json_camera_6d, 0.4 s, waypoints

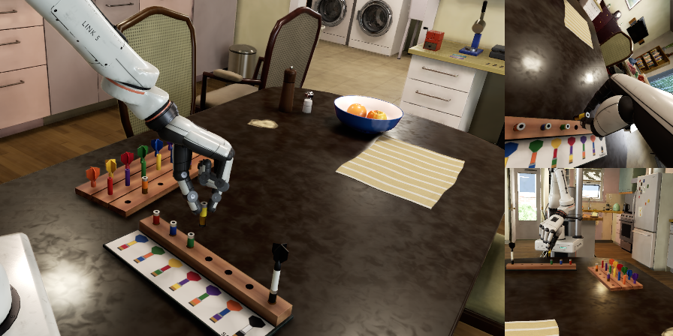R -97 73 1000, 1 97 25, 93 -10 36, 0, tips 21 51 177, 23 81 178, 9 64 89, -14 61 79, -31 60 72. Camera 659, 11 -89 -45
{"arm": {"position": [-0.097, 0.073, 1.000], "rotation": [-0.372, -0.226, 0.900, 0.928, -0.100, 0.359], "gripper": 0.000, "thumb": [0.021, 0.051, 0.177], "index": [0.023, 0.081, 0.178], "middle": [0.009, 0.064, 0.089], "ring": [-0.014, 0.061, 0.079], "little": [-0.031, 0.060, 0.072]}}

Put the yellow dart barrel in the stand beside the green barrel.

{"arm": {"position": [-0.080, 0.115, 0.972], "rotation": [-0.371, -0.213, 0.904, 0.928, -0.109, 0.355], "gripper": 0.000, "thumb": [0.023, 0.058, 0.174], "index": [0.024, 0.073, 0.176], "middle": [0.009, 0.064, 0.089], "ring": [-0.015, 0.061, 0.080], "little": [-0.030, 0.059, 0.073]}}
